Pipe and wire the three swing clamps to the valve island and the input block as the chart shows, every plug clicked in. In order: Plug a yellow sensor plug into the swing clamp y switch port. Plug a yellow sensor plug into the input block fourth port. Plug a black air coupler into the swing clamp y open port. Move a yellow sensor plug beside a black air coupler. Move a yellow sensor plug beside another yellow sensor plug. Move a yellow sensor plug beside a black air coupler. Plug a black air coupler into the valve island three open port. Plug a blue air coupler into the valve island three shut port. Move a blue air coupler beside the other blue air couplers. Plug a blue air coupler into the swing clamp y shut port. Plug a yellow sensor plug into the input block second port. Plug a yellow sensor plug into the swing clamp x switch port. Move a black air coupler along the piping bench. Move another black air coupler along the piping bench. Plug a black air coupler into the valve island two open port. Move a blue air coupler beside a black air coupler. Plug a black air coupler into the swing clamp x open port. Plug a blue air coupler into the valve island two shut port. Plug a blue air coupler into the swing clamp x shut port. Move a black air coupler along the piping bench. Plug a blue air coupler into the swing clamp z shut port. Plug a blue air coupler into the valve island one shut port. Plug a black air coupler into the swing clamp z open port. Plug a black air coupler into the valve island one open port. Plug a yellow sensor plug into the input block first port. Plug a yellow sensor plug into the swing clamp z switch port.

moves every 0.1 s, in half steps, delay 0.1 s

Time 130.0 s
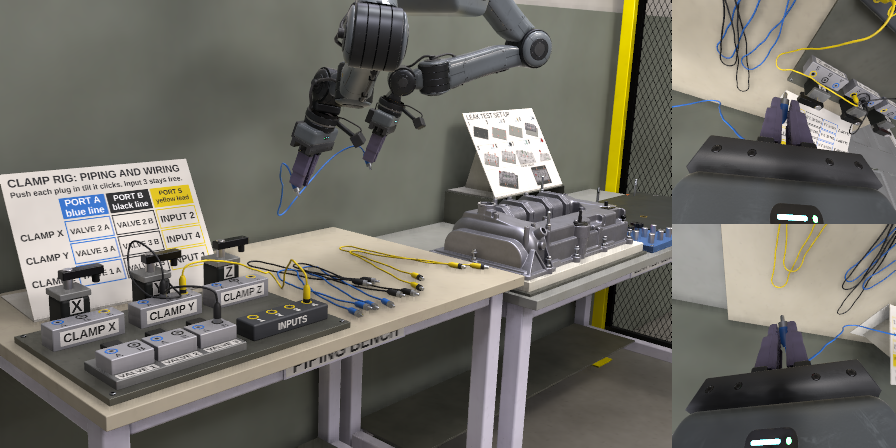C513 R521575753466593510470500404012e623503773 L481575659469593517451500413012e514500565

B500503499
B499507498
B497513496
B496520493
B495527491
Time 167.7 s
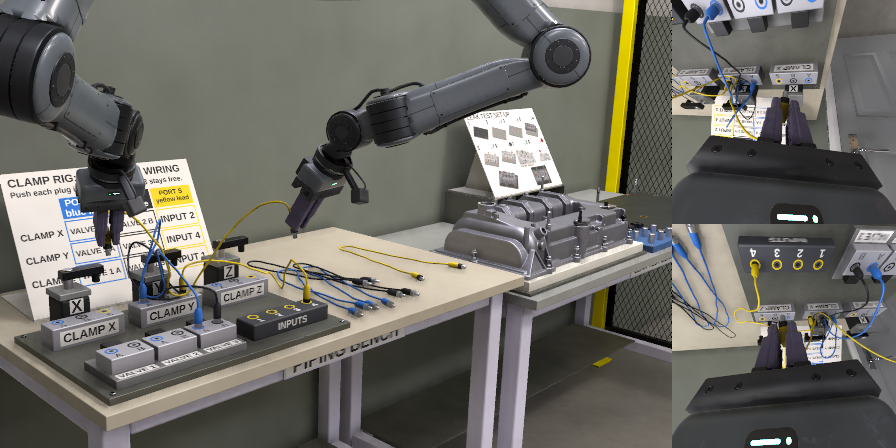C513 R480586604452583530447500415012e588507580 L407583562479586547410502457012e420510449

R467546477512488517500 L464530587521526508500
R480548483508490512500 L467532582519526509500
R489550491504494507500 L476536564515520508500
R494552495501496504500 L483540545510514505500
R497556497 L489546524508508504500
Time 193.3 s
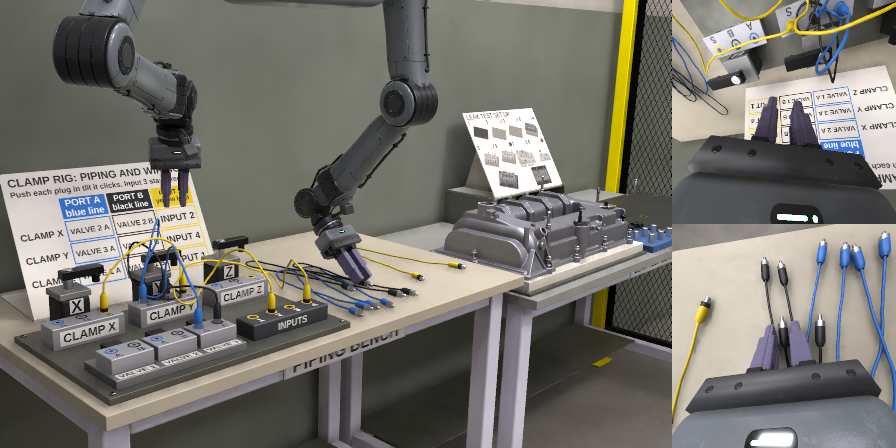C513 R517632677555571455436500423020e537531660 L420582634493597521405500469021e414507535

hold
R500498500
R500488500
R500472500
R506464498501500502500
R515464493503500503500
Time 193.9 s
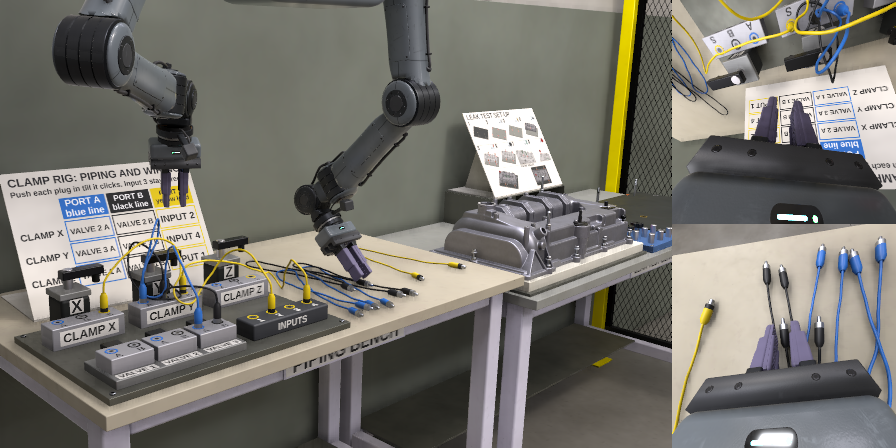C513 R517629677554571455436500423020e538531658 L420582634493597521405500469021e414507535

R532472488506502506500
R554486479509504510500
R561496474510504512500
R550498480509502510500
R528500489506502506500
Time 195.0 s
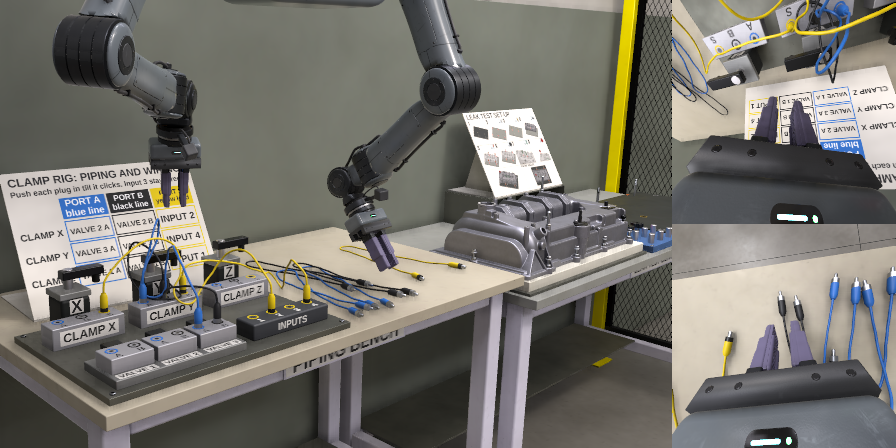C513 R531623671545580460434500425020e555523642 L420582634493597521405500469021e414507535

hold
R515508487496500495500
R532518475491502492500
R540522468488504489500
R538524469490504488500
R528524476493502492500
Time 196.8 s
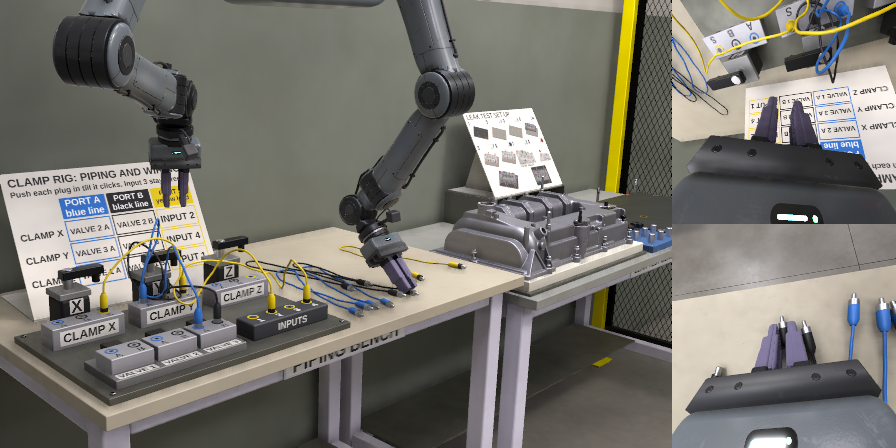C513 R542633663552571452432500427012e553525647 L420582634493597521405500469021e414507535

R499476498504502505500
R497458499510500512500
R494448500513498515500
R482450504512496517500
R453456511510490520500
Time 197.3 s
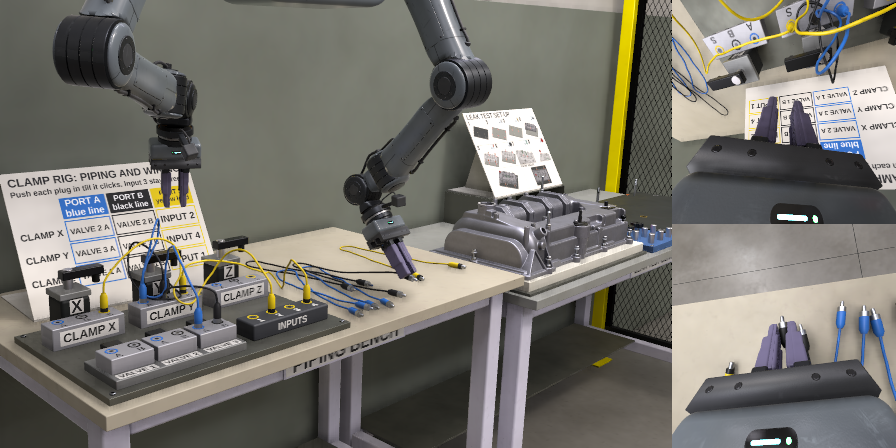C513 R540623663545579458432499426012e559520638 L421582634493597521405500469021e414507535

R428462518512484524500
R413466523513480527500
R409466523513478527500
R406466521511478528500
R406466521511480528500
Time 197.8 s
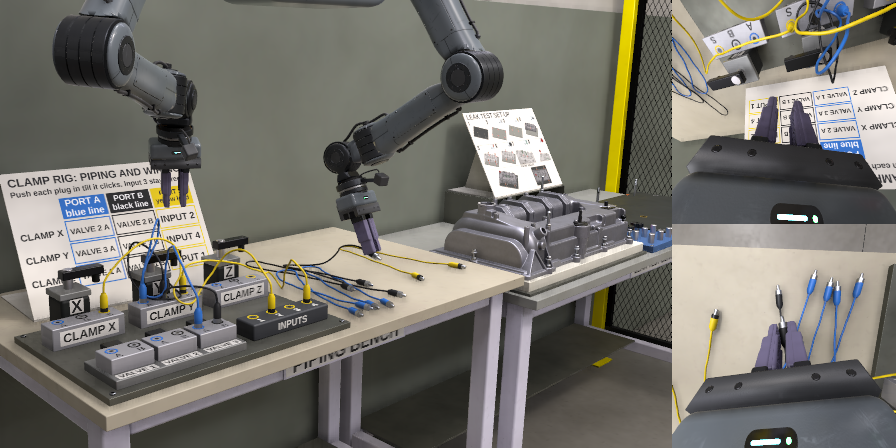C513 R519613668530592475447494415012e564516635 L420582634493597521405500469021e414507535

R406466521511480528500
R407466523511478528500
R407466523512478530500
R406466521513480529500
R406464521513480527500
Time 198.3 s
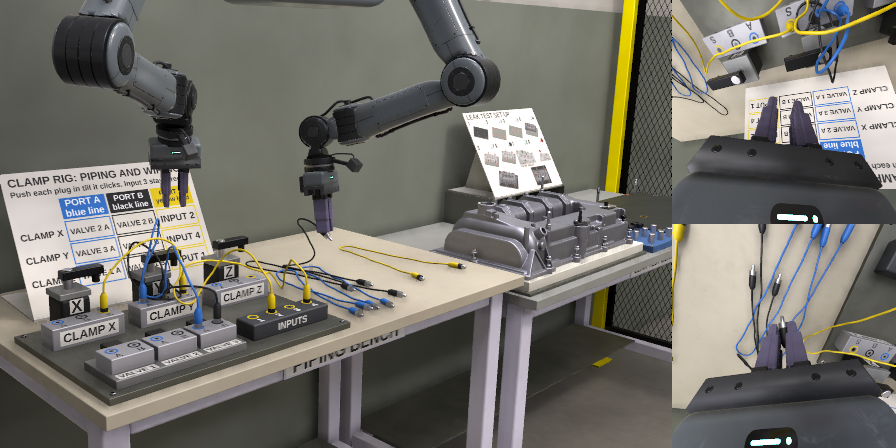C513 R492603674507599490468492406012e565519642 L420582634493597521405500469021e414507535

R404462522511478528500
R404462520511478528500
R407464519511480528500
R422468518510484524500
R441476512508488518500
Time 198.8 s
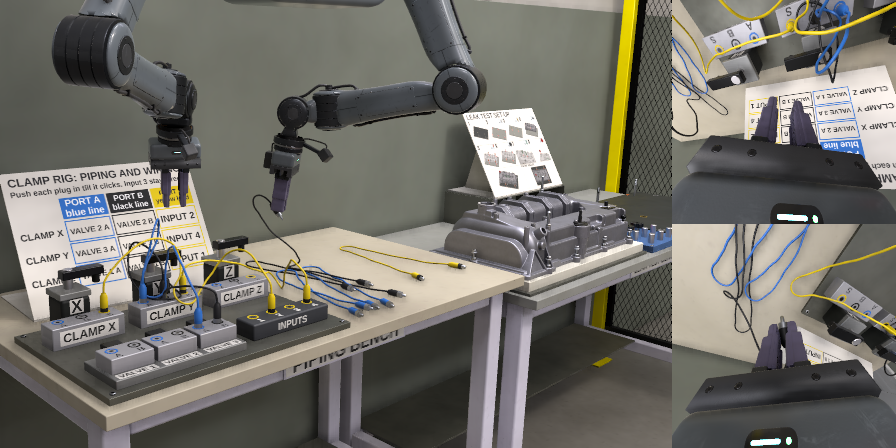C513 R466593680482598500489498401012e562523655 L420582634493597521405500469021e414507535

R466488506504492511500
hold
hold
hold
hold
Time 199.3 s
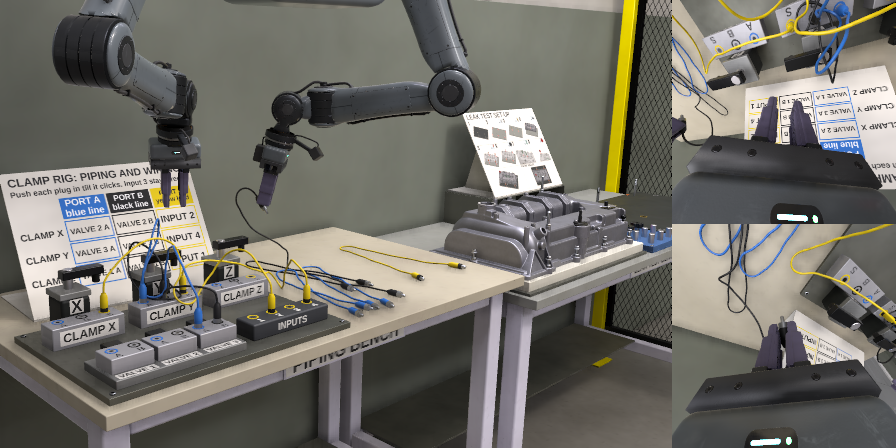C513 R460590681476597501494500400012e560525658 L420582634493597521405500469021e414507535

hold
hold
hold
hold
hold
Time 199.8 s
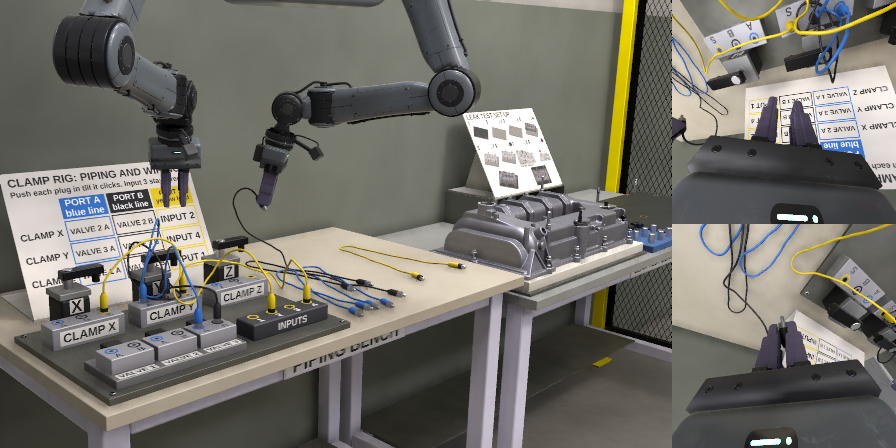C513 R460590681476597501494500400012e560525658 L420582634493597521405500469021e414507535

hold
hold
hold
hold
hold
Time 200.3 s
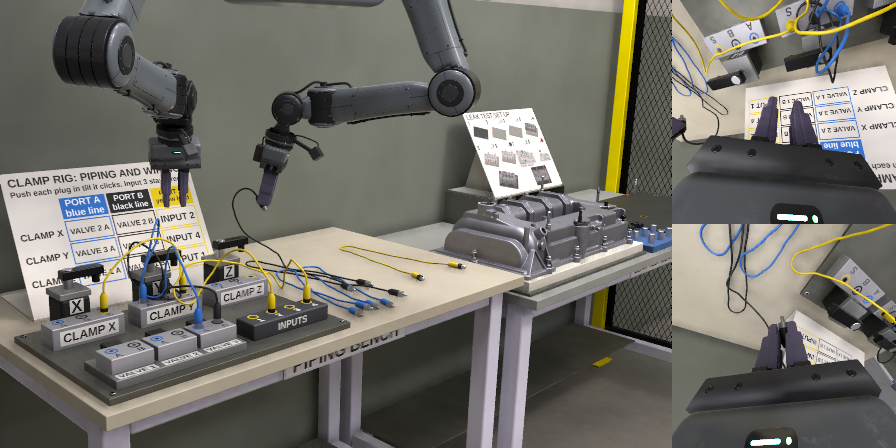C513 R460590681476597501494500400012e560525658 L420582634493597521405500469021e414507535

hold
hold
hold
hold
hold
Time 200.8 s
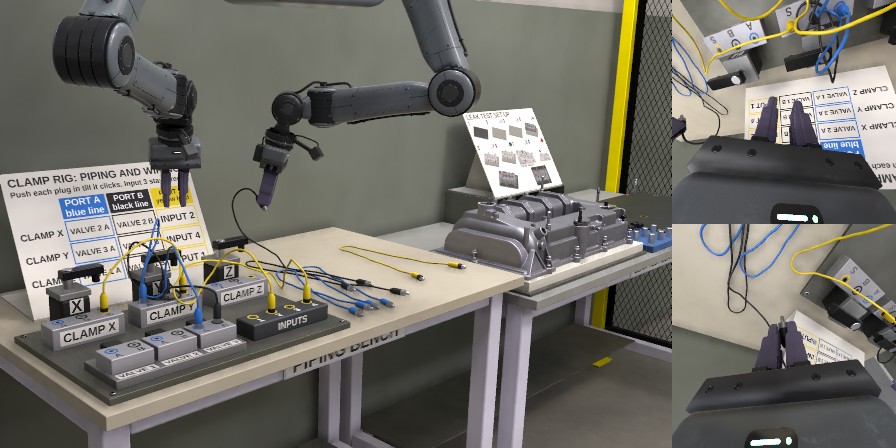C513 R460590681476597501494500400012e560525658 L420582634493597521405500469021e414507535

hold
hold
hold
B499496503
B497488508
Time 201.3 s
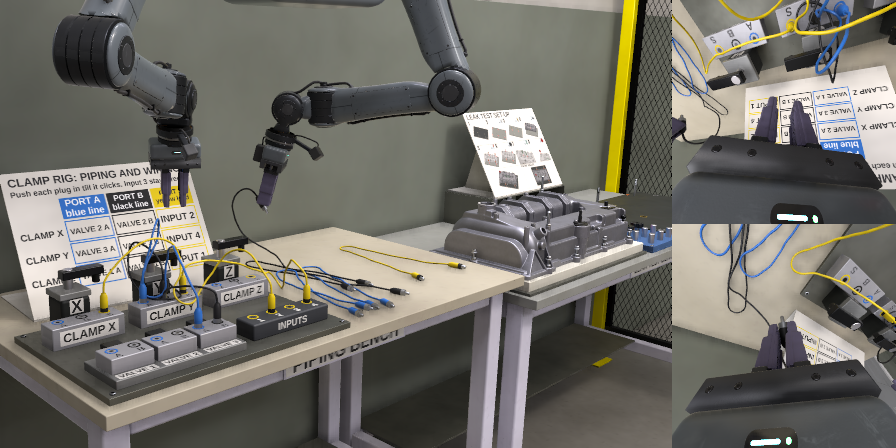C513 R460590681476597501494500400012e560525658 L420582634493597521405500469021e414507535

B495479513
B494471518
B493463523
B492456528
B490450532
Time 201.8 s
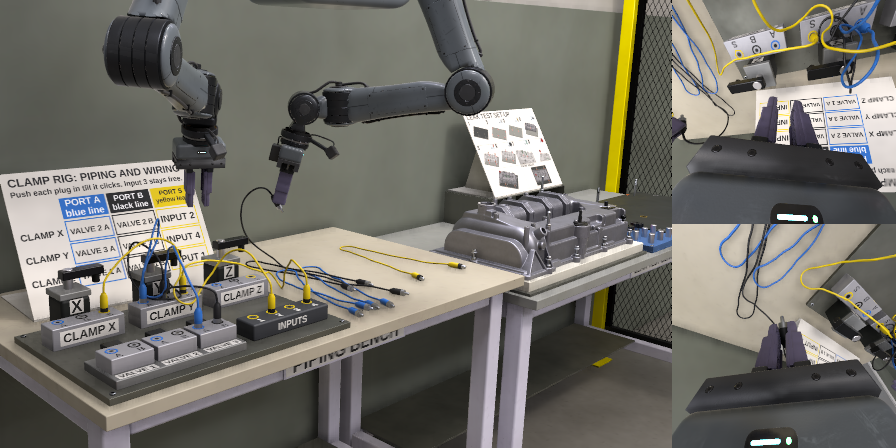C513 R470590686476597500501500400012e569525668 L434582636491597521407500462021e431507537

B489445535
B489440537
R501498502 B489437540
B489434542
B488433542
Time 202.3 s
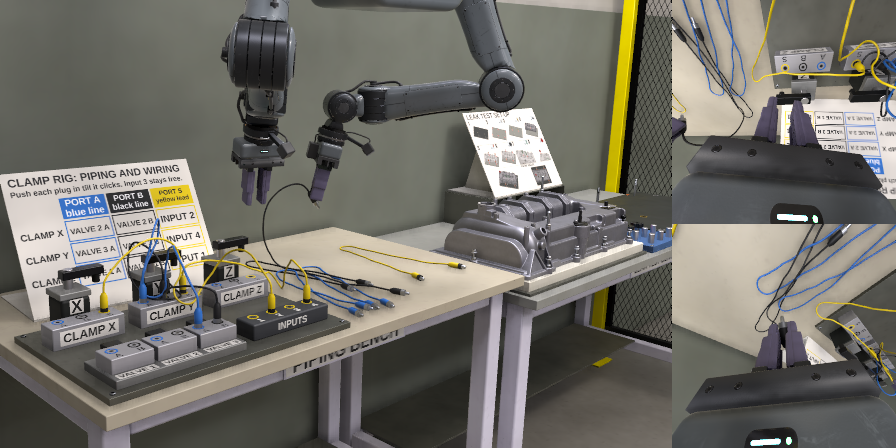C513 R491590700476597496515500401012e591525695 L462582645489597519414500449021e472507545

B488434542
B489435541
B489437540
B489440538
B490444535
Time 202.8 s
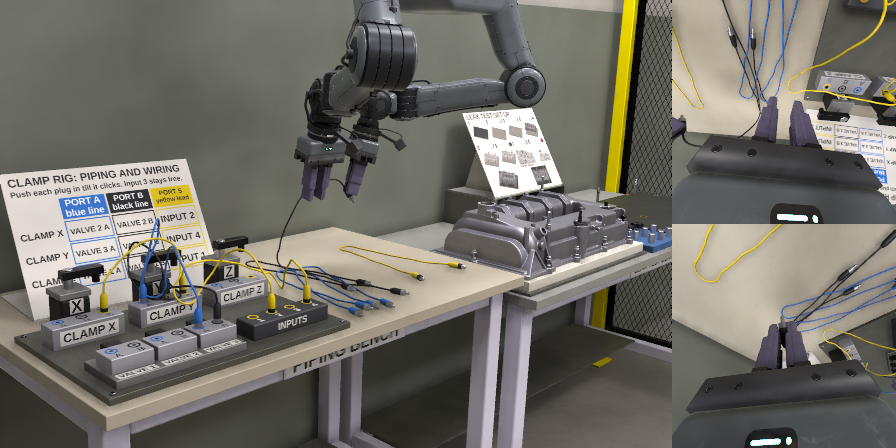C513 R511590718477597492531500405012e610525729 L491582659486597517423500436021e517507563

B491450532
B491456528
B492463524
B494470519
B496478514
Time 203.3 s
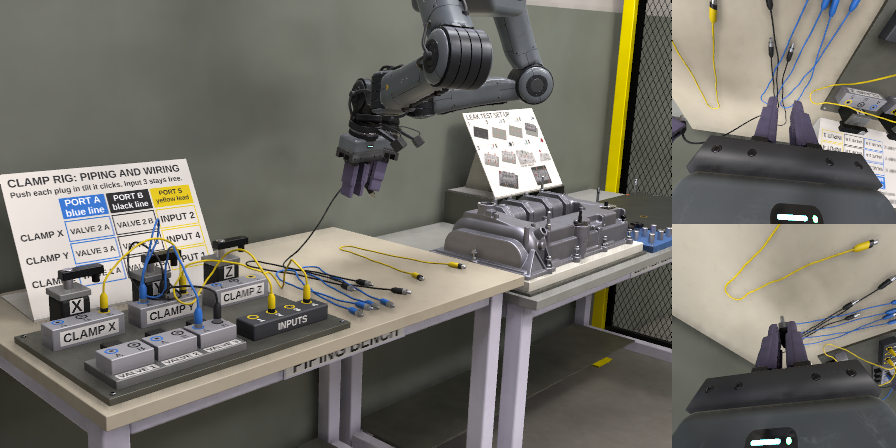C513 R523590732478597490541500409012e621525756 L510582672484597515431500428021e548507580

B497487508
hold
hold
hold
hold
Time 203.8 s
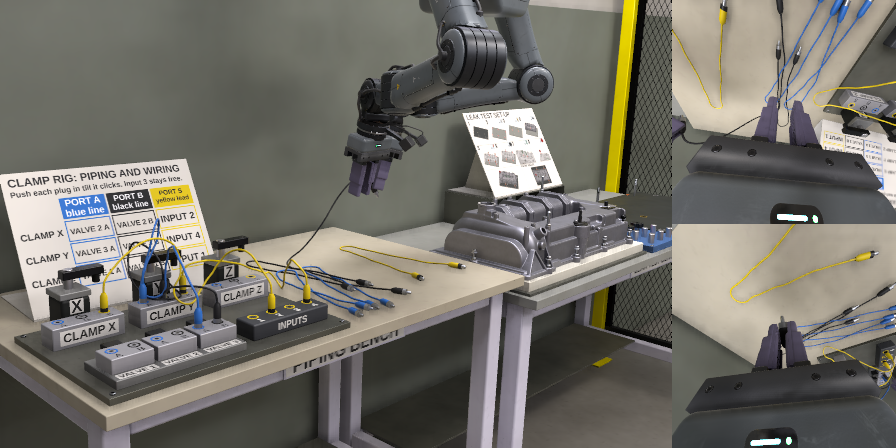C513 R525590734478597489543500410012e623525763 L513582674483597515432500427021e555507584

hold
hold
L501512496494502495500
L505524490489504491500
L510538484483506486500
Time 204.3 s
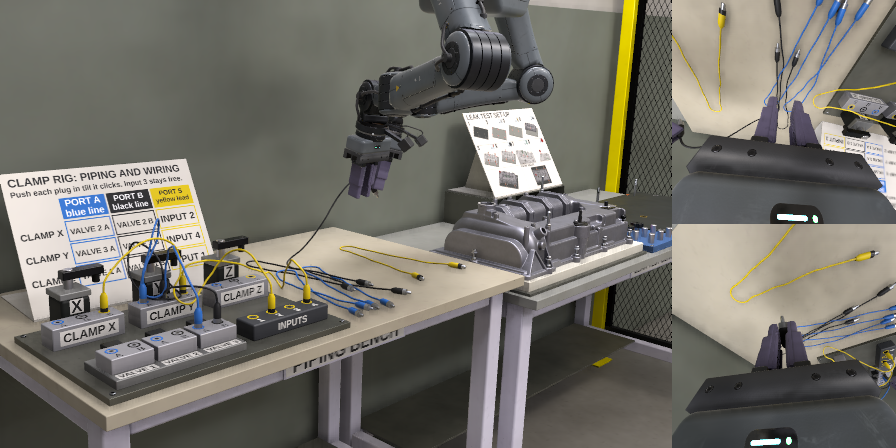C513 R525590734478597489543500410012e623525763 L513584673486598512431499427021e557508586

L509548476478506482500
L511554474476508478500
L512556473476508478500
L511554474474508479500
L508554472473510479500
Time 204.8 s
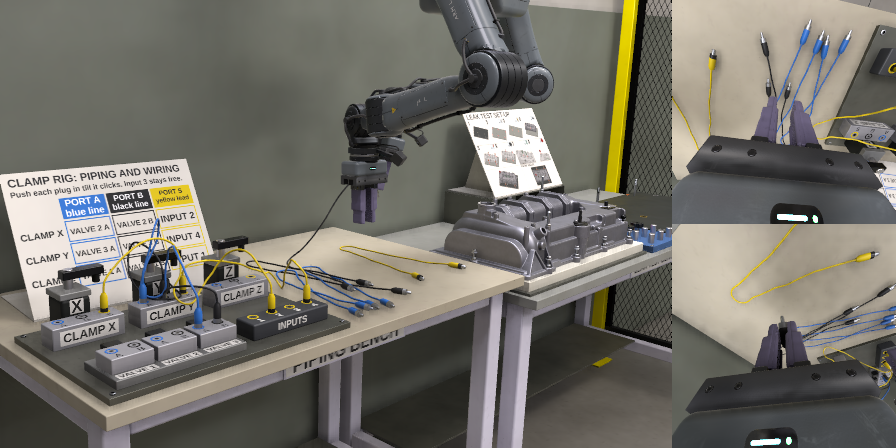C513 R525590735478597489543500410012e623525763 L516598666505600492426498433021e568516602

L511554474474510479500
L512554473474508477500
L511552474472508477500
L509550476474508479500
L509550474477508480500
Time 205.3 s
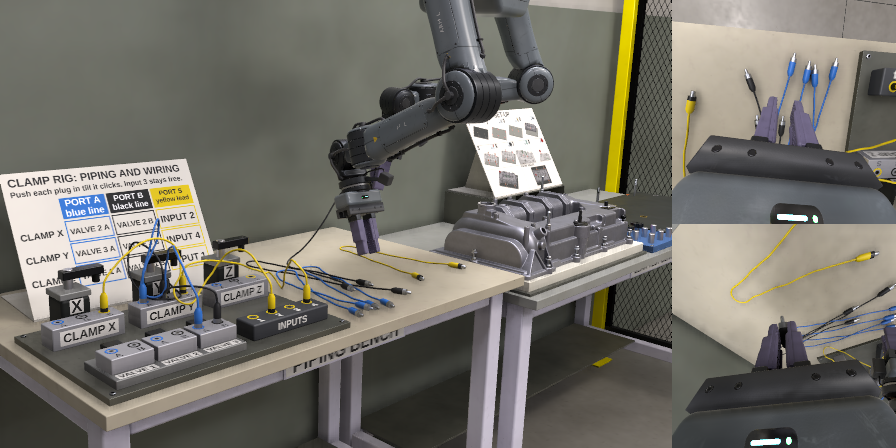C513 R525590735478597489543500410012e623525763 L519613659523591465420498440021e560524614

L509546476478508482500
L505532484483506486500
L503520491489504491500
L503510495494502495500
L499504498
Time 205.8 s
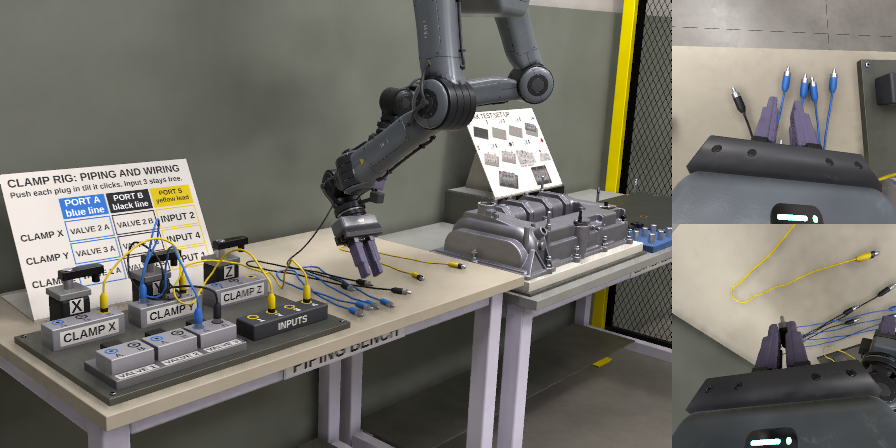C513 R525590735478597489543500410012e623525763 L521623654533580450416500445021e550529623

hold
hold
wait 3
L512506484494500495500
L521514466489500493500
L527520458487500492500
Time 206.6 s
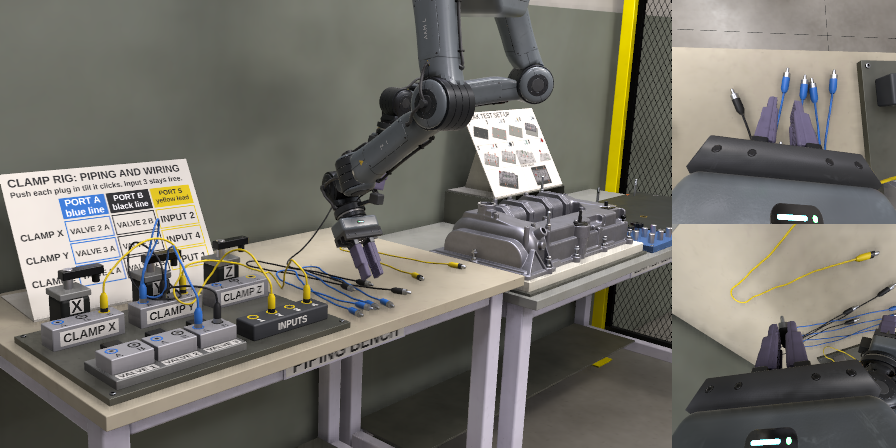C513 R525590735478597489543500410012e623525763 L522624653534579448416500445021e549529623

L527522458487502492500
L521520468489502493500
L513520481494500495500
L506520492
L503520495500500500479
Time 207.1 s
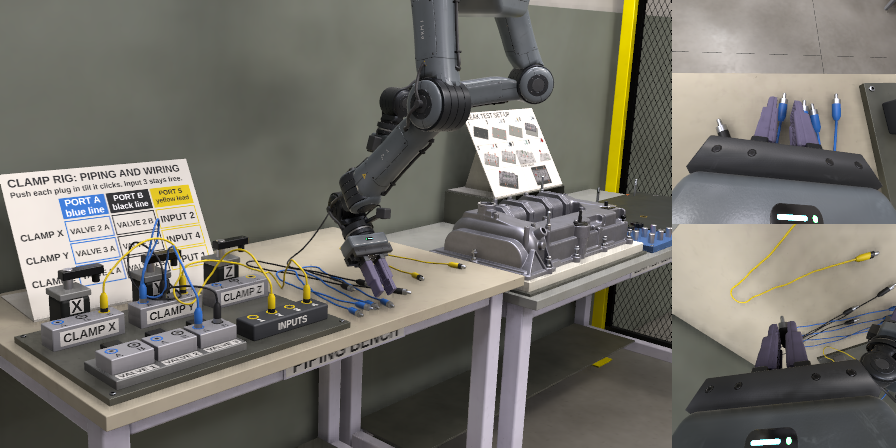C513 R525590735478597489543500410012e623525763 L528629643538571441416500446021e547529624

L501512497
L500504500
L501502502
hold
hold
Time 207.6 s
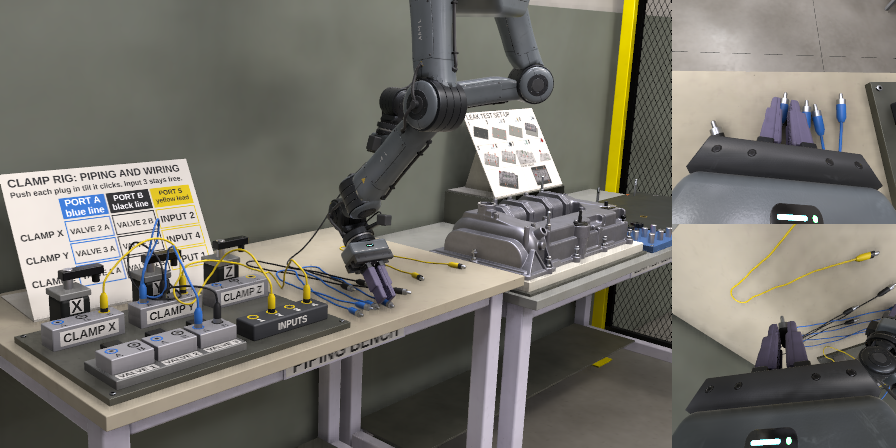C513 R525590734478597489543500410012e623525763 L528632643539570440416500446012e546530625

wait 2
L500498500
L500492500
L500476500
L503462503500498500500
L512466511500492500500
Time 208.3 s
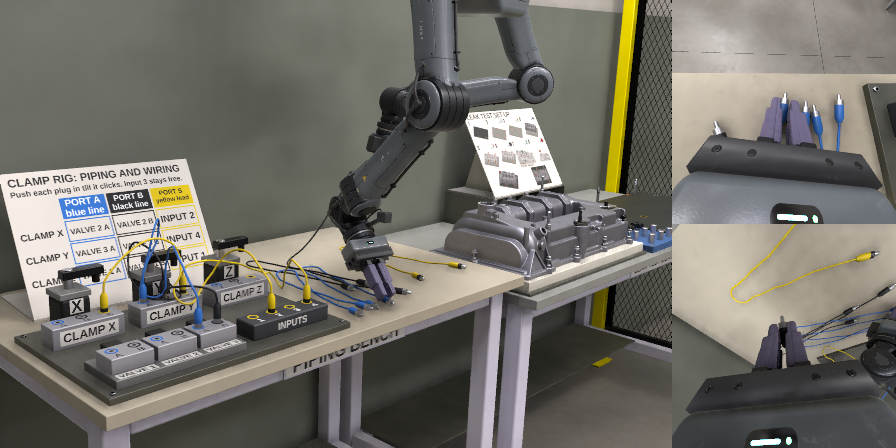C513 R525590735478597489543500410012e623525763 L528629643538571441416500446012e548529623

L524480522499484498500
L531494532499478498500
L535502537498474501500
L537506539498474501500
L537506539500474500500
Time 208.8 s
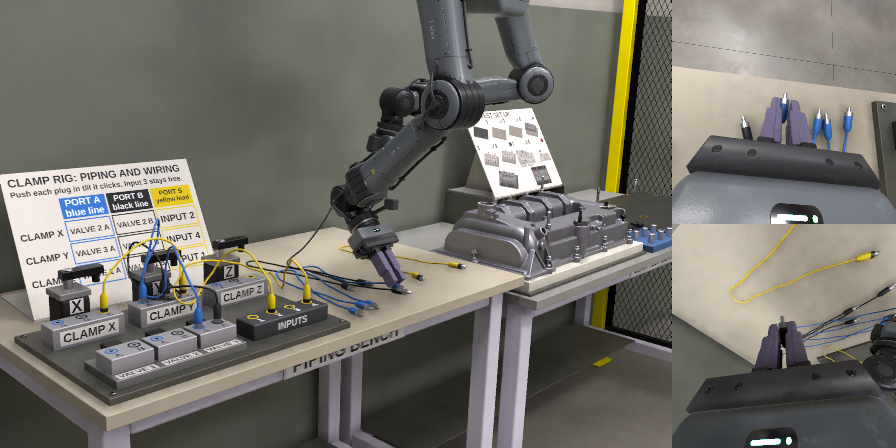C513 R525590735478597489543500410012e623525763 L535625649548570448426500433012e555529626

L537506539502474499500
L535506537500474500500
L529510531500478500500
L522516522501484502500
L512524513501492502500
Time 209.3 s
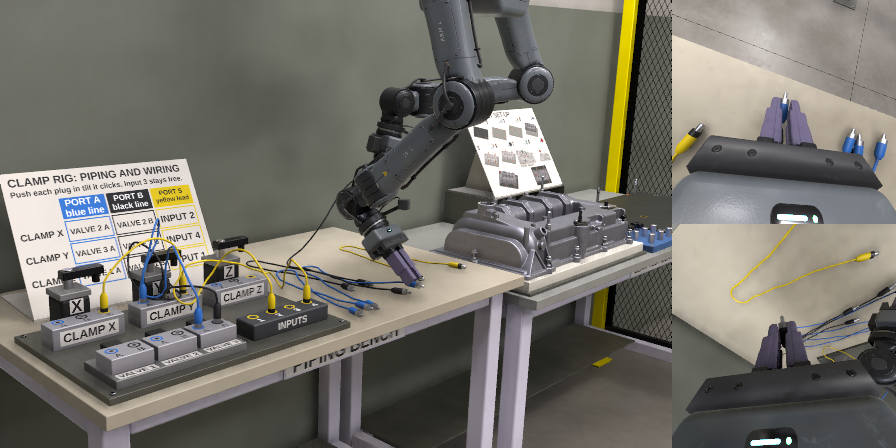C513 R525590735478597489543500410012e623525763 L544627660559570461444500417012e561529634

L503528503
L498516501
L498504501
hold
hold
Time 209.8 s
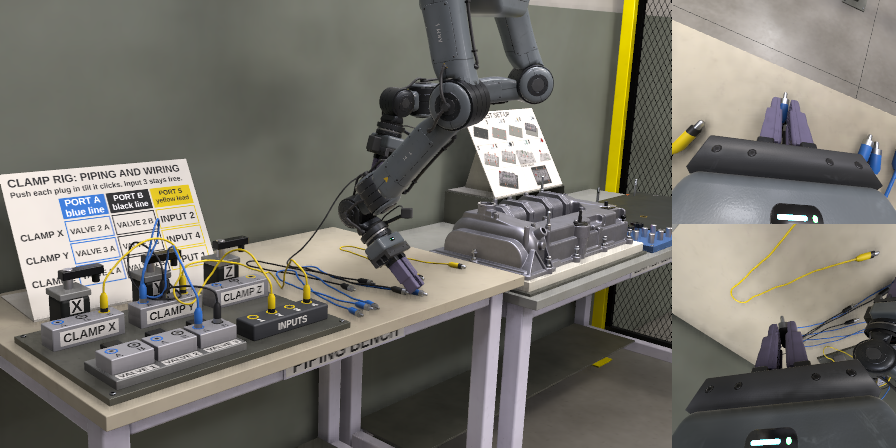C513 R525590735478597489543500410012e623525763 L546632661560571463447500415012e559529637

hold
hold
hold
hold
L500500500500498500515
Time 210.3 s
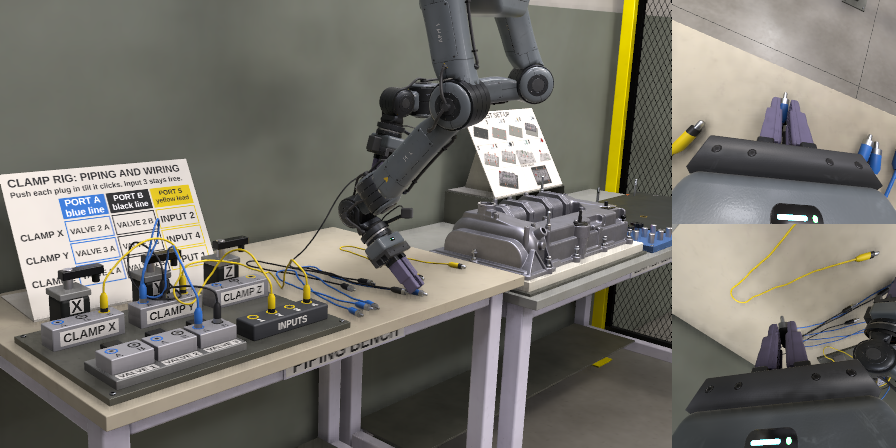C513 R525590735478597489543500410012e623525763 L546632661560571463447500415012e559529637

L500500500500498500508
hold
hold
hold
hold
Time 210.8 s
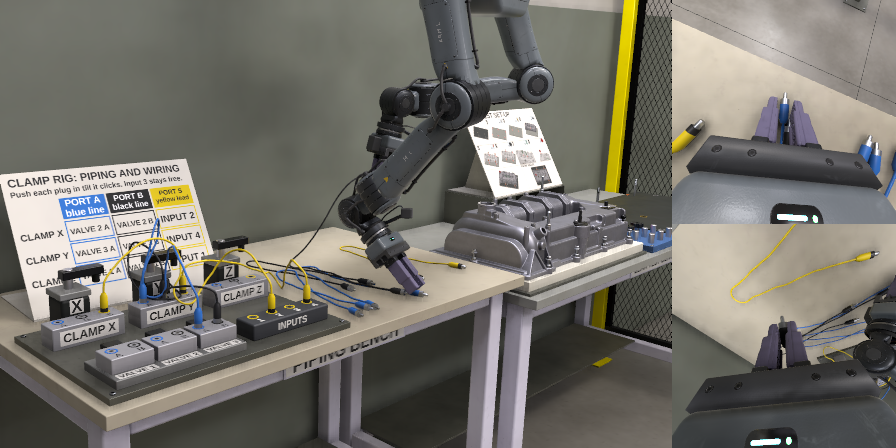C513 R525590735478597489543500410012e623525763 L546632661560571463448500414020e560529637

hold
hold
hold
hold
hold
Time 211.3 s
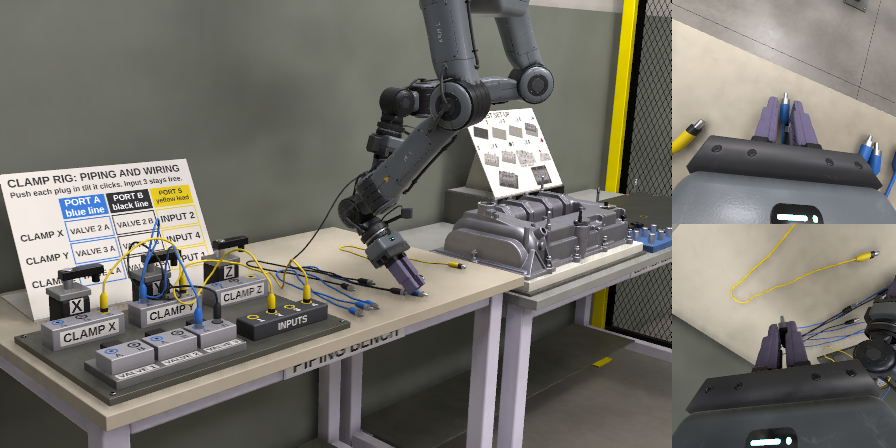C513 R525590735478597489543500410012e623525763 L546632661560571463448500415020e560529637

hold
L500490500
L500468500
L490458503500502500500
L471464507503506503500
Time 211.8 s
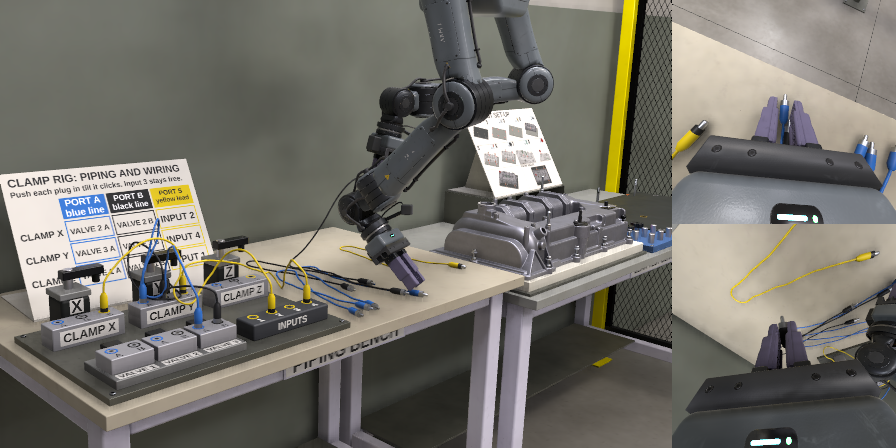C513 R525590735478597489543500410012e623525763 L546628661560571463448500415020e562528636

L445476517505508509500
L417490524508512512500
L412498526508514512500
L429500522507510508500
L456500514504506505500
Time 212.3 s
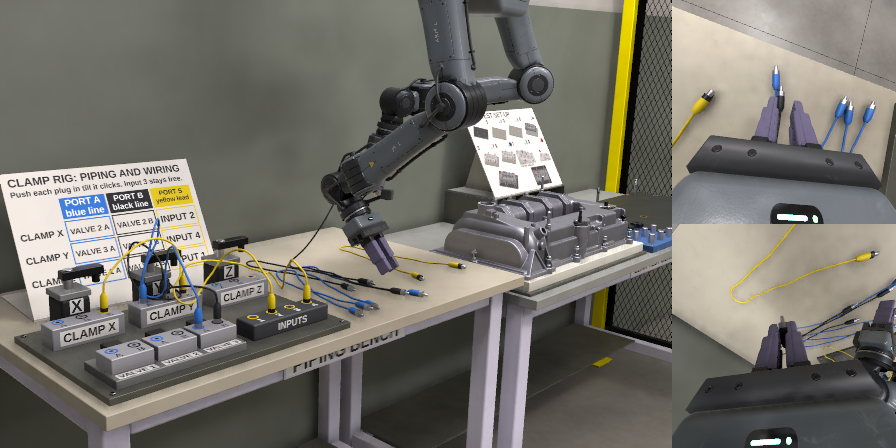C513 R525590735478597489543500410012e623525763 L529623666551578462440500420020e556530635

L481500506
L496500501501500502500
hold
hold
hold
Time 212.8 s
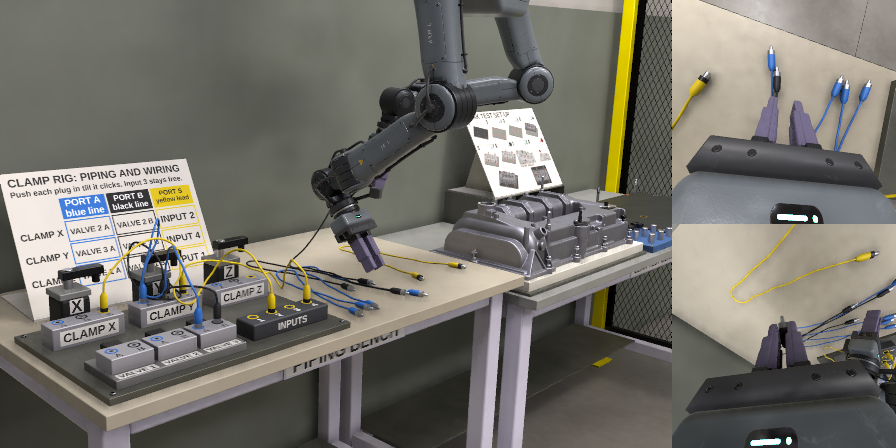C513 R525590735478597489543500410012e623525763 L523623668548580463438500421020e553531636

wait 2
L517508493496496495500
L533516485494490489500
L543520482492484488500
L545520482492484488500
L535520485493488492500
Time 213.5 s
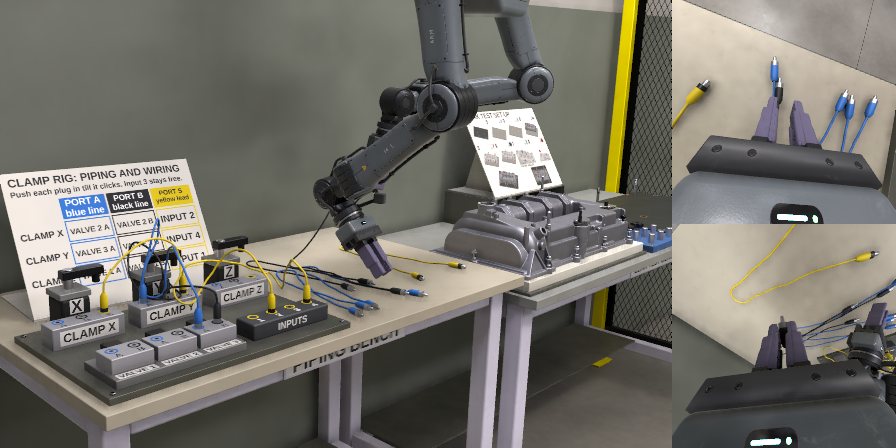C513 R525590735478597489543500410012e623525763 L530626665555575463444500417020e554530638

L524520488496492495500
L513520494499496496500
L508520498499498498480
L502514499
L500506500
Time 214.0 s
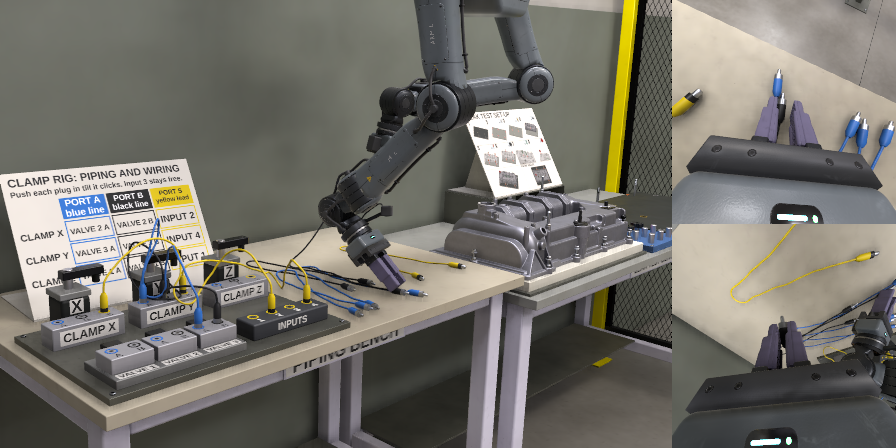C513 R525590735478597489543500410012e623525763 L536632663562570465450500413020e553531641

hold
hold
hold
hold
hold
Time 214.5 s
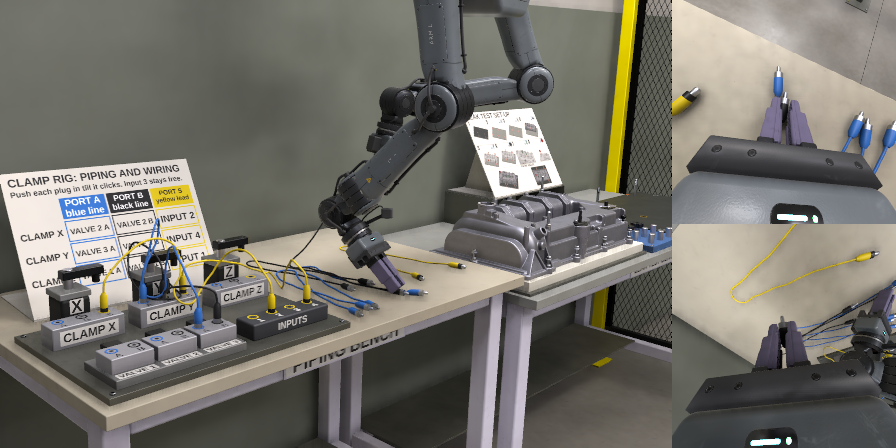C513 R525590735478597489543500410012e623525763 L536632663562570465450500413012e553531641

hold
hold
hold
hold
hold
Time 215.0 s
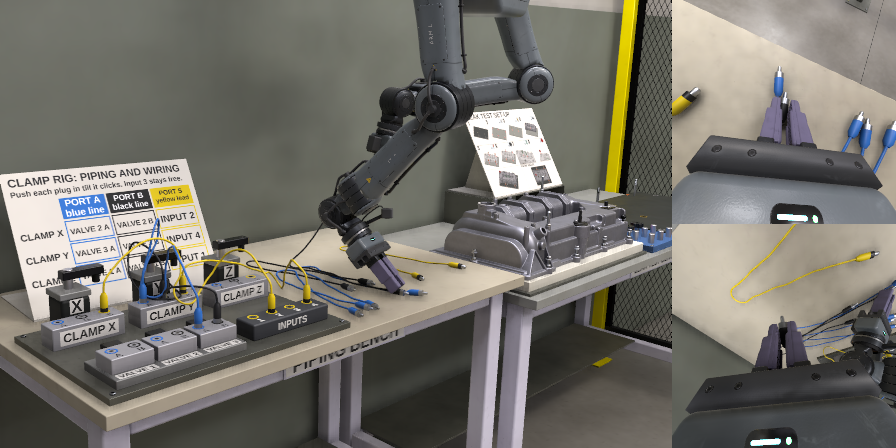C513 R525590735478597489543500410012e623525763 L536632663562570465450500413012e553531641

hold
hold
L500498500
L500494500501500502500
L500478500504500507500
